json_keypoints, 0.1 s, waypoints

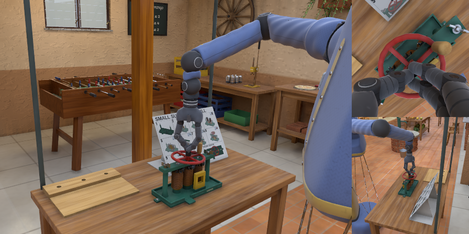R 613 -393 206, 1 0 -100, -97 -25 -1, 0, tips 0 -5 174, 15 6 176, -15 5 177. Base. Camera 220 802 685, 34 -90 -27, -93 -36 3
{"arm": {"points": [611.8, -393.5, 326.5, 622.7, -390.7, 206.6, 603.3, -395.7, 206.4], "thumb": [0.0, -5.5, 174.3], "index": [15.2, 5.6, 176.3], "middle": [-15.2, 5.2, 176.7]}, "base": [0.0, 0.0, 0.000]}

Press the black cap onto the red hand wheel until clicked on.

{"arm": {"points": [608.1, -395.0, 318.5, 619.1, -392.1, 198.6, 599.5, -397.2, 198.4], "thumb": [0.0, -7.7, 175.2], "index": [15.2, 8.1, 177.1], "middle": [-15.2, 6.7, 177.7]}}
